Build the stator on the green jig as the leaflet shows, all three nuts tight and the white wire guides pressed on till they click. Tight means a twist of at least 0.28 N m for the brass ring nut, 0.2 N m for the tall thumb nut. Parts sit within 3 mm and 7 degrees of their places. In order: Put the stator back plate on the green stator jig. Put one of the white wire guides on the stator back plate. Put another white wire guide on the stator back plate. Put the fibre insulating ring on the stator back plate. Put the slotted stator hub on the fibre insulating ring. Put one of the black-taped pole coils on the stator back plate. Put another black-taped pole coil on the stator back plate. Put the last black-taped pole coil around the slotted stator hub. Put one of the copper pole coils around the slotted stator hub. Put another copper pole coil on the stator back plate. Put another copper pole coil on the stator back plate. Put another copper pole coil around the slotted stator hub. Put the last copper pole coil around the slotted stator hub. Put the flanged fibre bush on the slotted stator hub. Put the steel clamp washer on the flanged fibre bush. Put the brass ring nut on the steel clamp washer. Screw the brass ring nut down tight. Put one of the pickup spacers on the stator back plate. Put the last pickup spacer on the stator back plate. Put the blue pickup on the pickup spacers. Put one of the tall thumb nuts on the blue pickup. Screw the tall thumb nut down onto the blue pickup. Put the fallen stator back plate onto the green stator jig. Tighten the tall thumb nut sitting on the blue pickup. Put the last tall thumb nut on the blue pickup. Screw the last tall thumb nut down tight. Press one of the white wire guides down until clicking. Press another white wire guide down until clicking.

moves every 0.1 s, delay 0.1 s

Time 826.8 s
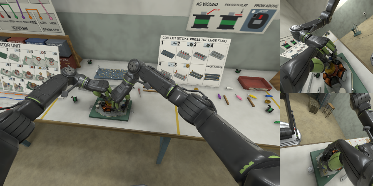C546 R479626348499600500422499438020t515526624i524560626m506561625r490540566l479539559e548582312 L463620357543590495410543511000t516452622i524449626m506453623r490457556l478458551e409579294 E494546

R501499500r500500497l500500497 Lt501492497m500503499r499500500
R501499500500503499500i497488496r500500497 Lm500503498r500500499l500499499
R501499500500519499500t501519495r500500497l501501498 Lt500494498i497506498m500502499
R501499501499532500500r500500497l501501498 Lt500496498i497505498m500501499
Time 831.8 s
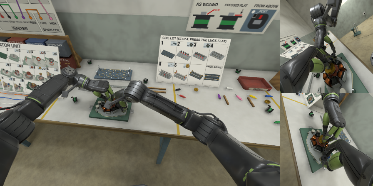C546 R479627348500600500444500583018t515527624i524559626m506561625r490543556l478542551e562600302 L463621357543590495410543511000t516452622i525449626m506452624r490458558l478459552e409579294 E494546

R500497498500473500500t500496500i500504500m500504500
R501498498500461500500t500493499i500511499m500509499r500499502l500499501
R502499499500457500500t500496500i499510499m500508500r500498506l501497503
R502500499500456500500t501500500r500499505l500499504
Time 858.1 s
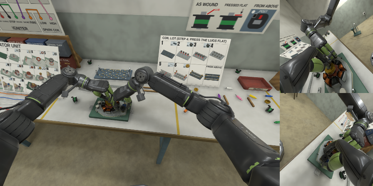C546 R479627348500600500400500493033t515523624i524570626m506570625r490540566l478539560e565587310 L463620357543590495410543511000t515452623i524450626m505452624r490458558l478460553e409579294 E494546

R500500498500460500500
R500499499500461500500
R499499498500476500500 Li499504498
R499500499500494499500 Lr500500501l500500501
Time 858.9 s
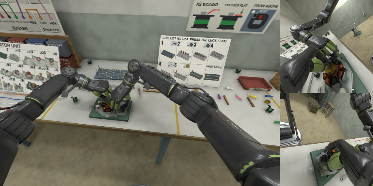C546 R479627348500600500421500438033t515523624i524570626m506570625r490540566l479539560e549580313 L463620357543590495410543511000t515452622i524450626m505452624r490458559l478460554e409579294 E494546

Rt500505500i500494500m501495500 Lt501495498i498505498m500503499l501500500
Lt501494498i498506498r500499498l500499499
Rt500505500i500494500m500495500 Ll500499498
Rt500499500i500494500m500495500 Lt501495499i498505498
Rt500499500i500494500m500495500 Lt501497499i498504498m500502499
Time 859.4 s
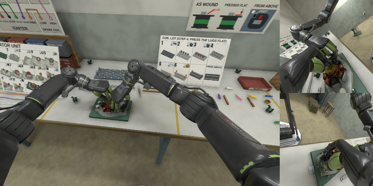C546 R479627348500600500421500438023t515526625i524564626m507565625r490540566l479539560e549580313 L463620357543590495410543511000t515452622i525450626m505452624r490458558l478459553e409579294 E494546

Ri500494500m500495500 Lt500498499i498504498m501501499l501500500
Rt500507499i500496499m500498499 Lt500499499i498503498r500501501l501501501
Rt502520494i498491496m499493496r500501498l500501498 Lt501497499i498504498
Rt503530489i497486494m499488494r500500497l501500497 Lt501495499i498505498m500503499
Rt503532487i497484493m499486493r500500497l501500497 Lt501494498i498506498r500499499
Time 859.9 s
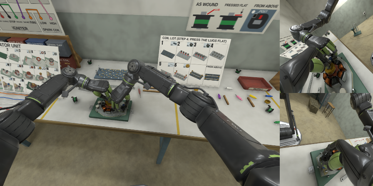C546 R479627348500600500421500438018t515527624i524560626m506561625r490540566l479539559e549580313 L463620357543590495410543511000t516452622i524450626m506452624r490458559l479460553e409579294 E494546

Ri497483493m499486493r500500497l501501497 Lt500497499i498505498m500502499l500499499
Rt503531488r500500497l500500498 Lt500498499i498504498m500501499r500499500l500499500
Rm500486494r500500497l500500498 Lr500500501l500500501
R500499499499501500500r500500497l500500498 Lt500497499i498505498m500502499
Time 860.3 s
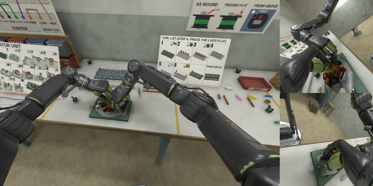C546 R480627348500600500422500438016t515529624i524560625m505560624r490540562l479540555e549580313 L463620357543590495410543511000t516452623i524449626m506452624r490458558l478459553e409579294 E494546

R500499499499506500500 Lt501495499i498506498
R501499499500511500500r500501497l500501498 Lr500500499l500500499
R501499500500513501500 Lt500497499i499505498
R500499500499513501500 Lt500500499i499504498m500501499r500501500l501500500
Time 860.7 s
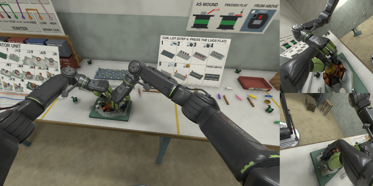C546 R480627347500600501417501445016t513528624i523559625m506561625r490540558l479540553e552582313 L463620358543590495410543510000t516452623i524449626m506452624r490458559l478459554e409579294 E494546

R500499500499509500500r499501499l500501499 Lr500501502l501501502
Lt500499499
Rt508531488m499485493r500501499 Lt501495499i498505498m500503499
Lt501493497i498506497m500503498r500499498l500499499
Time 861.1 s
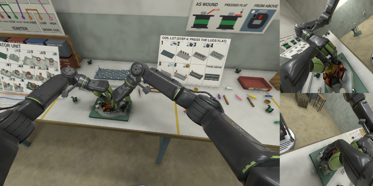C546 R479627347500600500411500455016t511529624i524559625m505561625r490542556l478542551e555584312 L463620358543590495410543511000t515453623i524450626m506452624r490459560l479460555e409579294 E494546

R500499500500501500500 Lt501495499i498505498m500502499l500499498
R500498500500508500500t509531488r499501499 Lt500498499i498503498m500501499
R500498500500514500500
R500498500500511500500 Lt500497499i498504498r500500501l500500501
Lt501494498i498506498m500503499r499500500
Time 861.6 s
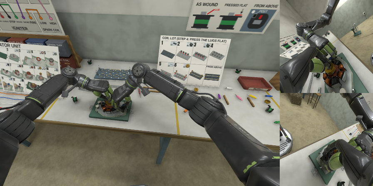C546 R479627347500600500406500466016t510529624i524558625m505562625r490542556l478542551e558585311 L463620357543590495410543511000t515453622i524450626m506452624r490458558l479459553e409579294 E494546

Rt512532487m500484492r500501500 Ll500500499
Lt501495499i498505498r500500499
R500498500500502501500 Lt501496499m500502499
R500498500500508500500e507499500 Lt500498499i499505498m500501499l501500500
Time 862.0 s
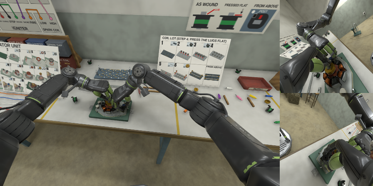C546 R479627347500600499405500468016t511529624i524558625m505561625r490543556l478542551e559585311 L463620357543590495410543511000t515452623i524449626m506452624r490458558l478459552e409579294 E494546

R500498500501514500500 Lt500499499i499504498r500500501l501500501
R501498500501511501500 Lt500498499l501500502
Rt513532487 Lt500497499i498504498m500502499l500500501
R500498500500501500500 Lt501496499i498505498
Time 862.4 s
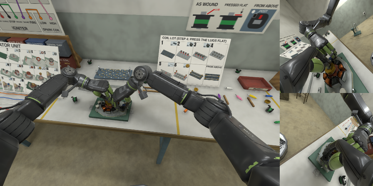C546 R479627347500600500402500481016t510529624i524558625m506562625r490543556l478542551e562586311 L463620357543590495410543511000t515452622i524450626m506452624r490458559l479459554e409579294 E494546

hold
R500498500500502500500 Lr500500499l500500499
R501498501500509500500t514532487 Lt500497499i498504498
R501498501500514500500 Lt500498499
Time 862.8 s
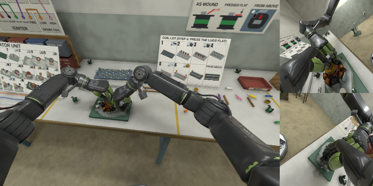C546 R479627347500600500401500483016t511529624i524558625m506562625r490543556l478542551e562586311 L463620357543590495410543511000t515452623i524450626m506452624r490458559l478459553e409579294 E494546

R501498500500511500500 Lt500497499l501500500
Li498505498
Rt515532486i496484493 Lt501496499
Rt508531487i497485494m500483492
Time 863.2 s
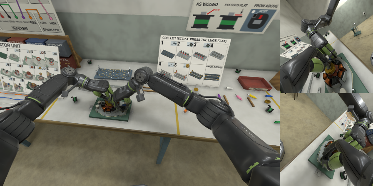C546 R479627347500600499400500494015t519530624i524557625m505562625r490543556l478542551e565587310 L463620358543590495410543511000t515452623i524449626m506452624r490458558l479459553e409579294 E494546

Rt498524490m500482491 Lt501497499
R504498503t492510496i499488495m500487494 Li499505498
Rt494509496
Rt494499501i499497498m499496497r500499502l500499501
Rt492483506i500509501m500507500r500498506l501499503 Lt500499499i498504498m500501499r500500501l500500501
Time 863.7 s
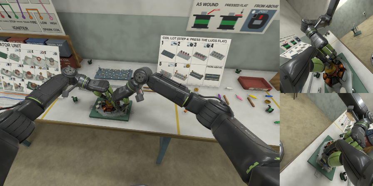C546 R479627347500600499400500495000t528549618i524554624m507557624r490543556l478542551e565587310 L463620357543590495410543511000t516452623i525450626m506452624r490458558l479459553e409579294 E494546

Rt491475507i501513501m500513501r500496507l501498507 Li498503499
Rt489472507i501513501m500513502r500499507 Lt500498499i498504498m500502499r500500501
Rt487471505i500509501m499507501l500499504 Lt501493497i498506497m500504498
Rt486477502r500500502 Lt501492497i498507497r500500498l500500499
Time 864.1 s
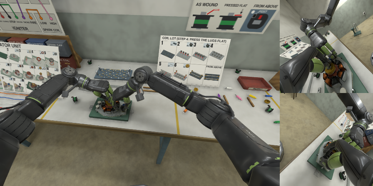C546 R479626348500600500400500495025t523529623i524568625m507571625r490540565l479539558e565587310 L463620358543590495410543511000t515452622i524449626m506452624r490458559l478459554e409579294 E494546

Rt492492500r500500501l500500501 Lt501493497i498506497r500499498l500499498
Rt499504500 Lt500495499i498505498m500503499
Rt502508500
Lt500497499i498504498m500502499
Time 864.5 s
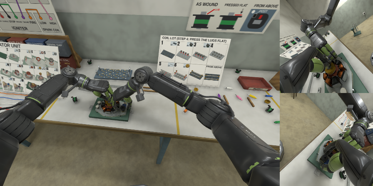C546 R479627348500600500400500495038t513518625i524571626m506571625r490540566l479539559e565587310 L463620357543590495410543511000t516452623i524450626m506452624r490457558l478458552e409579294 E494546

Lt500501500i499502499m499500500r500501501l501501502
Lr500501503l501501503
Rt501501500 Lt500497499i498504498m500502499
R501498500 Lt500496499i498505498r500500501
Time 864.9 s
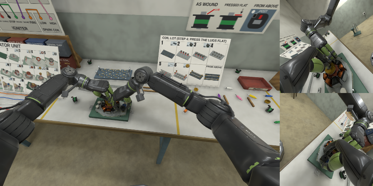C546 R479627348500600500400500495034t514522624i524571626m506571625r490540566l479539559e565587310 L463620357543590495410543511000t515453622i524450626m505452624r490458560l479459554e409579294 E494546

R501497500500495500500 Lr500500499l500500499
R501498499500479500500
R501499498501464500500 Lt500498499i498504498m500501499
R501499498501458500500 Lt500499499
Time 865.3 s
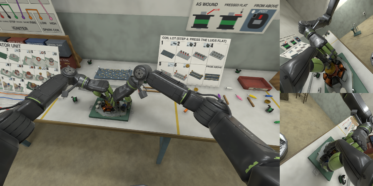C546 R479627348500600500403500474033t515523624i524571626m506571625r490540566l479539559e562586311 L463620357543590495410543511000t516452623i524450626m506452624r490458559l479459554e408579294 E494546

R501499498500463500500 Lt500498499r500500501l500500501
R498500498500480500500l500500501 Lt500496499i498505498m500502499r499500500l501500500
R499501500500496499500 Lt501494497i498506497m500503498r499500499l500500499
Lt501495499i498505498m500503499r500499498
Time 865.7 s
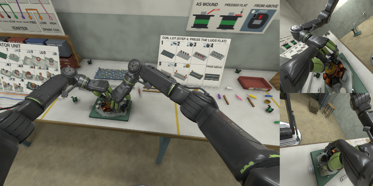C546 R480627348499600500422499437033t515523624i524571626m506571625r490540566l479539559e550580313 L463620357543590495411543511000t515452622i524449626m506452624r490458560l479460554e409579294 E494546

hold
hold
Lt500499499i499504498m500501499
Rt500505500i500494500m500495500 Lt500501500i499503499m500500499r500501502l501500501
Lt500499499i499504498m500501499l501500502
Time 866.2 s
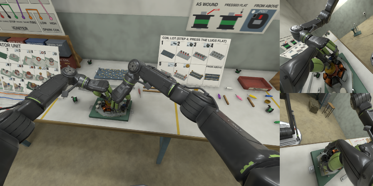C546 R480627348500600500422500438033t515523624i524570626m506571625r490540566l479539560e549580313 L463620357543590495410543511000t516452623i524449626m506452624r490458558l478460553e409579294 E494546

Rt500505500i500494500m500495500 Lt500496499i498505498m500502499
Rt500502500i500494500m500495500 Lr500500499l500500499
Rt500499500i500494500m500495500
Ri500493500m500495500 Lt500498499i498504498
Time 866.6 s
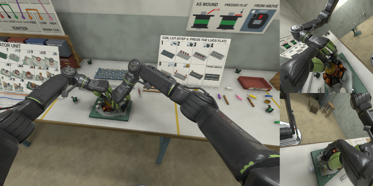C546 R480627348500600500421500438022t515527625i524562626m506564625r490540566l479539560e549580313 L463620357543590495410543511000t516452623i524449626m506452624r490458559l479460554e409579294 E494546

Rt501509498i499495498m500497498 Lt500499499m500501499
Rt502523493i498491496m500492496r500500497l500500498 Lt500498499m500502499r500500501l500500501
Rt503533488i497486494m500487494l501500497 Lt501496499i498506498
Rt503533487i497485494m499486493r500500497 Lt501495498m500503498r499500500l500499500
Ri497484494m499485493r500500497l501501497 Lm500502499r499499499
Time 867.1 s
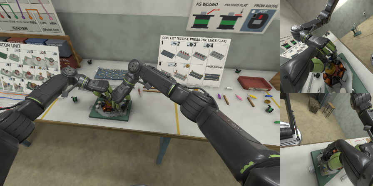C546 R480627348500600500421500438017t516529624i524560625m506562625r490540564l479539558e549580313 L463620357543590495410543511000t515452622i524449626m506452624r490458559l478460554e409579294 E494546

Rr500500497 Lt500496499i498505498
Rr500500497l500500498 Lt501495498i498506497
R500498500500502500500r500500497l500500498 Lr500500499l501500499
R500498499500507500500 Lt500497499i499505498
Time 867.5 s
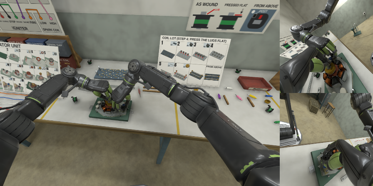C546 R480627348500600500422500438016t516530624i523560625m506562625r490540560l479540555e549580313 L463620357543590495410543511000t515452623i524449626m506452624r490458559l478459553e409579294 E494546

R500499499500512500500t502531487r500501497l500501498 Lt501496499i498505498
R500498500500513501500 Li498505498
R500498500500512501500 Lt500498499i498504498
Rt505531487r500501499l500501499 Lr500500501l500501501
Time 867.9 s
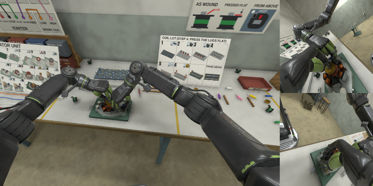C546 R480627347500600500414500449016t513530624i523559625m506563625r490541557l479541552e554583313 L463620357543590495410543511000t515452623i524449626m506452624r490458558l479459553e409579294 E494546

R500498501500503500500 Lt500497499
Lt501496499i498505498
Rt508531487m499483492r499502499 Lr500500499
R500498501500503500500
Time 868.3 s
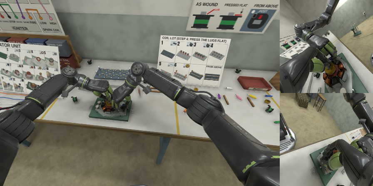C546 R480627347500600500411500455016t512530624i524558625m506563625r490542556l478542551e556583312 L463620357543590495410543511000t515452623i524449626m506452624r490458559l478460553e409579294 E494546

R500498501500510500500 Lt500497499i499505498
R500498500500513501500e513502499 Lr500500501
R500498500500509501500
Lt500499499i498503498m500501499
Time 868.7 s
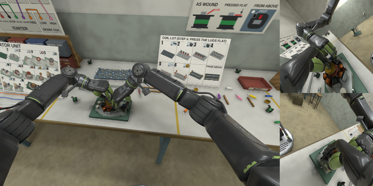C546 R480627347500600499406500465016t511530624i524558625m505563625r490543556l478542551e559584312 L463620357543590495410543511000t515452623i524450626m506452624r490458558l478460553e409579294 E494546

Rt511531487 Lr500500501l501500501
Lt500498499i498504498
R500498501501503500500 Lt501493497i498506497m500504498
R500498501501510500500 Li498507497r500500498l500499498
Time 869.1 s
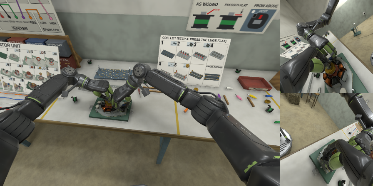C546 R480627347500600499405500468016t511530624i524559625m505563625r490543556l478542551e560584312 L463620357543590495410543511000t515453622i524449626m506452624r490458560l479460554e409579294 E494546

R500498501500514500500 Lr500499497
R500498500500510501500 Li498506497
Rt513531487i497484493 Lt501494498m500503499
Li498505498
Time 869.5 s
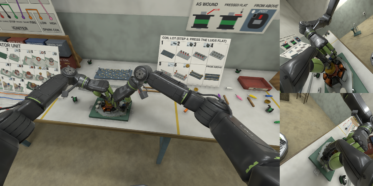C546 R480627347500600499402500481015t510530624i524559625m505563625r490543556l478542551e563586311 L463620357543590495410543511000t515453622i524450625m506452624r490457557l478459552e409579294 E494546

hold
R500498500500502500500t514532487 Lt500496499i498504498m500501499
R500498500500507500500 Lt500497499r500500501
R500498500500510500500t515532486 Lr500501501l500500501
R500498500500507500500 Lt501496499m500502499
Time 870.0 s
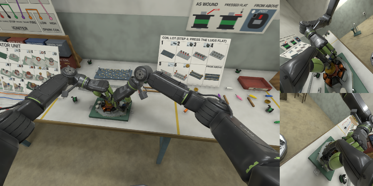C546 R480627347500600499401500485015t511530624i525558625m505563625r490543556l478542551e564586310 L463620357543590495410543511000t515452622i524450626m506452624r490457557l478459552e409579294 E494546

Lt501495499i498505498m500503499
Ll501500500
Rt517532486i495484493m500483492 Lt500498499i499504498m500501499
Rt512522493i497490496m500489495 Lt500500499i499503499r500500501l501501501
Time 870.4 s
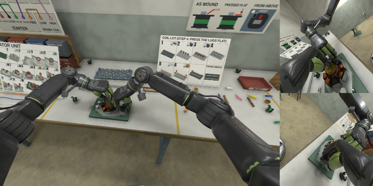C546 R480627347500600499400500490015t511530624i525558625m505563625r490543556l478542551e565586310 L463620357543590495410543511000t515452623i524449626m506452625r490458558l478459553e409579294 E494546

Rt503505499i499497499m500497499 Lr500500502l500501502
Rt500499500i501501500m500501500 Lt500496499i498505498m500502499
Rt500497500i500503500m499503500 Lt501492497i498507497m500504498r500500499l500500499
Rt501495500i501509500m499506500r500499501l500500501 Lt501493497r500499498
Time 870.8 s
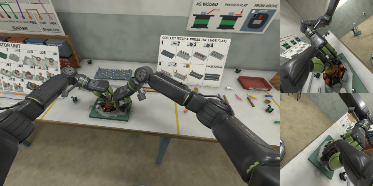C546 R480627347500600499400500491019t510528624i526560625m506564625r490543556l478542551e565586310 L463620357543590495410543511000t516452622i524449626m506452624r490458560l478460555e409579294 E494546

Rt503493500i500513500m500509500r500498504 Lt500497499i498504498m500502499l500499498
Rt504496500i498509500m501504500r500499503l501498505 Lt500499500m500501500l501500500
Rt503499500r500499506l500499503 Lt500498499m499502499r500501501
Ri498500500m501499500l501497504 Lt500497499
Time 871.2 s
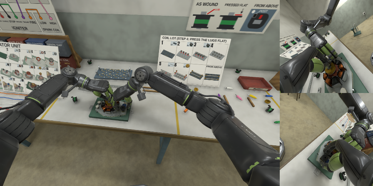C546 R480627348500600500400500491035t514522624i525571625m506571625r490541559l478540554e565586310 L463620357543590495410543511000t516453623i524450626m506452624r490458558l479459553e409579294 E494546

Rt501501500r500500503l501498503 Lt500496499i498505498
Ri500499500r500500502l501499503 Lt501494498i498506498m500503499r500499499
Rr500500502 Lt501495498i498505498l500499499
Lt501496499m500502499
R501498499r500500501l500501501
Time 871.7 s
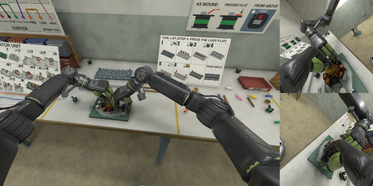C546 R480627348500600500400500491033t515523624i524571625m506571625r490541565l479538558e565586310 L463620357543590495410543511000t515452623i524449626m506452624r490458558l479459553e409579294 E494546

R501497500r500499501 L501500499
R501494500 L501497499t501497499i499505498
R501490499 L501493499t501498499i499504498r499501500l500500501e499494502
R501484499 L501487499m501501499r500501501l500501501
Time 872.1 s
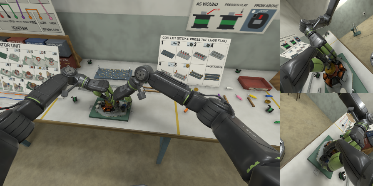C546 R480625347500600499400500491033t515523624i524571625m506571625r490540566l479539559e565586310 L463620357542590495410543511000t515453623i524450626m505452624r490458558l479459553e408579293 E494546

R501477498 L500480499t500498499l500501501
R501474498 L500477498m500501499r500500501
R501474499 L501478499t500497499l501500501
R500478499 L501483499
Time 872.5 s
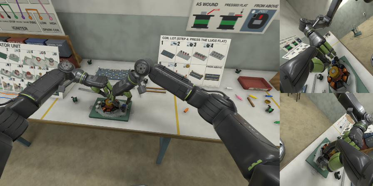C546 R480616347500600500400500491033t515523624i524571625m506571625r490540566l479539559e565582312 L463612357542590495410543511000t515453623i524450626m506452624r490458559l478460554e406576293 E494546

R500489499 L501491499t501496498i498504498
Ll500500499
R501499499 Lt501495498i498505498m500502499r500500499
Lt501492497i498506497m500503498l500499499
Lr500499498l500499499
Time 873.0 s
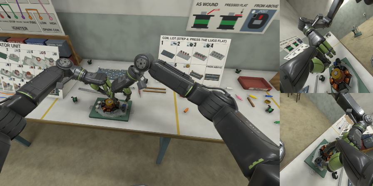C546 R480612347500600499400500491033t515523624i524571625m506571625r490540566l479539559e565580313 L463609357542590495410543511000t515453623i524450625m506453624r490458559l479460553e405574293 E494546

Ll500499499
Lt501493498i498505498l500500499
hold
Lt501495498m500502499
Lt501496498i499504498
Lm500502499
Lt501494498i499505498l501500501
hold
Lt501496498i498504498
L497495492500498502500t500498500i498502499m500500499r500501501
L490491481500494505500t500497499i498503498m500501499r500501502l500501501
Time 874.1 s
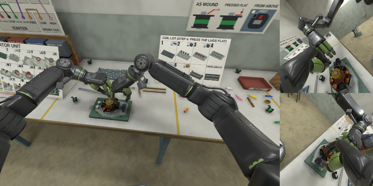C546 R480612347500600499400500491033t515523624i524571625m506571625r490540566l479539559e565580313 L463609357542590495410543511000t515453623i524451625m506453624r490457558l479459553e405575293 E494546

L482487470501490508500t501494498i498505498m500502499r500500501e457491468
Rt500498500i500502500m500502500 L477484461501487509500i499505498e451485458
R500492499t500496500i500505500m500505500 L476482456500486510500t501495498r500500499l500499499e455482454
R501481499i500504500m500504500 L476482456499486511500t501496498i499504498m500501499e463479455
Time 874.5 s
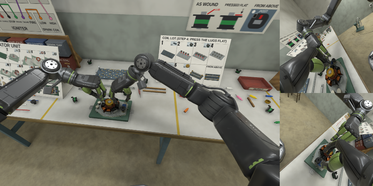C546 R480612347500600499400500491034t515522624i524571625m506571625r490540566l479539559e565580313 L455604346532595501405533498000t515453623i524450625m506452624r490458559l478460554e388571279 E494546

R502481499 L477482457498486511500t500498500i498503499r499500500l501500500
L477482457497486510500t500498499r500500501l501501501
L477482457497486510500t501496498r500500501
L476482458496486510500t501495498i498505498m500502499
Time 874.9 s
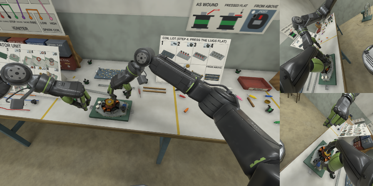C546 R480606348500600500400500491041t515519624i524575625m506575625r490540566l479539559e565577314 L443597327516599504404517476000t515453623i524450626m505452624r490458559l479460553e373561259 E494546

L479484462496487509500t501493497i498506497m500503498r500500499l500499499
L483487469496490508500t501492497r500499498
L490492481497494505500t501493497l500499499
R501499500 L496496493l500500499
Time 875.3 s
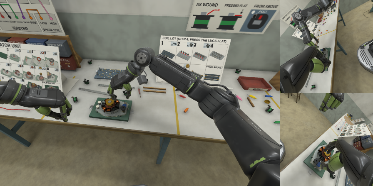C546 R480606348500600500400500491041t515519624i524575625m506575625r490540566l479539559e565577314 L433591310502600501410502457000t515453623i524450625m505452624r490458558l479459553e368554242 E494546

Lt501492497l500500499
Li498506497m500503498r500500499
hold
hold
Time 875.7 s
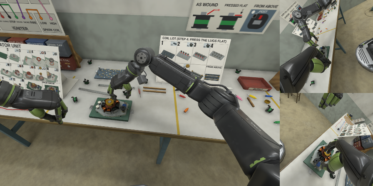C546 R480607348500600499400500491041t515519624i524575625m506575625r490540566l479539559e565577314 L432590309500600500410500455000t515453622i524450625m506452624r490457557l478459552e368554240 E494546

Lt501493498i498505498 B501503500
B504509500
Lt501494498i499505498m500502499 B507516501
L498500500t501496498i499504498 B510523501
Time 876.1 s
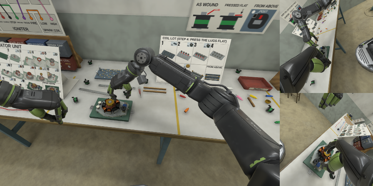C546 R479606348500600500400500491041t515519624i524575625m506575625r490540566l479539559e564577315 L431590309500600500410500456000t515453623i523450625m506452624r490458557l478459552e366554240 E494546

Lm500502499r500500501l501500501 B512529501
Lt501497499i499503499m500501500r500500502 B514535502
Lt501495498i498504498m500502499 B517541502
B519546502
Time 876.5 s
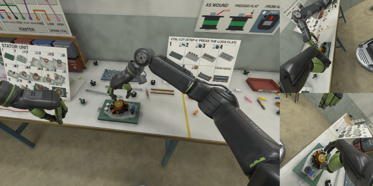C546 R480607348500600499400500491041t515519624i524575625m506575625r490540566l479539559e564577314 L432590309500600500410500456000t515454623i524450625m505453624r490458558l479459552e367554240 E494546

Lt501496499m500501499 B521549502
Lt501494498m500502499 B522553503
Lr500500499 B523556503
Lt501495498m500501499 B524559503
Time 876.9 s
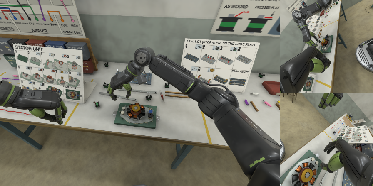C546 R480607348500600500400500491041t515519624i524575625m506575625r490540566l479539559e564577314 L432590309500600500410500456000t515454623i524450625m505453624r490458559l479459553e367554240 E494546

Li499504498 B525560503
B525560503
Lt501494498i499505498m500502499 B525560503
Lt501495498i498504498 B525560503
